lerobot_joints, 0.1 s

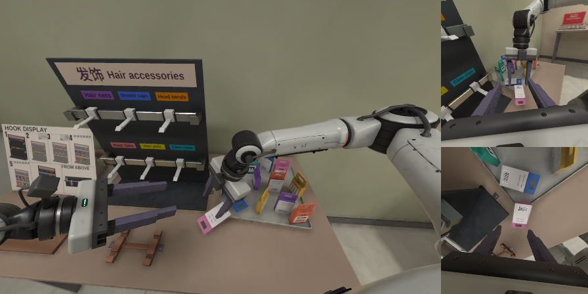R joints 91 44 -101 118 -97 62 -32, 418 -87 125, 12 30 -95, -94 -26 -21, 73. L joints 69 67 -80 128 -70 28 -37, 399 40 245, 21 -88 -43, -97 -23 0, 74. Torso joints 356. Base. Head -18 38. Camera 152 -27 577, 75 -24 -62, -31 -95 0
{"right_j1.pos": 91.0, "right_j2.pos": 44.2, "right_j3.pos": -101.0, "right_j4.pos": 118.0, "right_j5.pos": -96.7, "right_j6.pos": 61.8, "right_j7.pos": -31.9, "right_grip.pos": 57, "left_j1.pos": 69.0, "left_j2.pos": 66.8, "left_j3.pos": -80.0, "left_j4.pos": 128.0, "left_j5.pos": -69.7, "left_j6.pos": 27.6, "left_j7.pos": -36.6, "left_grip.pos": 57, "t1.pos": 355.5, "forward.pos": 0.0, "left.pos": 0.0, "turn_left.pos": 0.0, "pan.pos": -18.0, "tilt.pos": 38.0}

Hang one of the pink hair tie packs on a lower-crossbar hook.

{"right_j1.pos": 87.5, "right_j2.pos": 43.5, "right_j3.pos": -103.2, "right_j4.pos": 116.6, "right_j5.pos": -100.9, "right_j6.pos": 58.7, "right_j7.pos": -31.6, "right_grip.pos": 57, "left_j1.pos": 69.0, "left_j2.pos": 66.8, "left_j3.pos": -80.0, "left_j4.pos": 128.0, "left_j5.pos": -69.7, "left_j6.pos": 27.6, "left_j7.pos": -36.5, "left_grip.pos": 57, "t1.pos": 355.5, "forward.pos": 0.0, "left.pos": 0.0, "turn_left.pos": 0.0, "pan.pos": -18.0, "tilt.pos": 38.0}
